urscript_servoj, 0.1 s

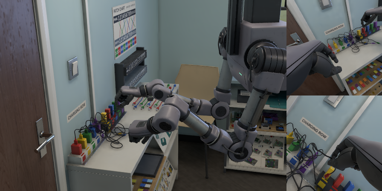R joints 4 -2 110 -4 -37 2, 591 -266 154, 64 -2 -77, 76 -3 64, 0, tips 21 38 125, 21 46 118, 5 34 76, -11 33 67, -26 33 61. L joints 9 -4 123 32 -88 -12, 494 124 153, 8 -39 -92, -86 44 -26, 1, tips 21 -32 125, 22 -60 126, 5 -34 76, -11 -33 67, -26 -33 61. Torso joints 457. Base. Camera 524 1361 785, -4 -94 -34, -100 5 -3
servoj([0.0631, -0.0393, 1.9192, -0.0719, -0.6374, 0.0331]) # right
rq_move(255) # right
set_thumb([0.021, 0.038, 0.125]) # right
set_index([0.021, 0.046, 0.118]) # right
set_middle([0.005, 0.034, 0.076]) # right
set_ring([-0.011, 0.033, 0.067]) # right
set_little([-0.026, 0.033, 0.061]) # right
servoj([0.1550, -0.0777, 2.1444, 0.5539, -1.5412, -0.2101]) # left
rq_move(253) # left
set_thumb([0.021, -0.032, 0.125]) # left
set_index([0.022, -0.060, 0.126]) # left
set_middle([0.005, -0.034, 0.076]) # left
set_ring([-0.011, -0.033, 0.067]) # left
set_little([-0.026, -0.033, 0.061]) # left
set_torso([0.457])
set_base([0.000, 0.000, 0.0000])

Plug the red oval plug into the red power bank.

servoj([0.0225, -0.0628, 1.9100, -0.3111, -0.6026, 0.2398]) # right
set_thumb([0.021, 0.043, 0.124]) # right
set_index([0.020, 0.039, 0.114]) # right
set_ring([-0.010, 0.033, 0.067]) # right
set_little([-0.026, 0.033, 0.060]) # right
rq_move(254) # left
set_thumb([0.021, -0.031, 0.125]) # left
set_ring([-0.010, -0.033, 0.067]) # left
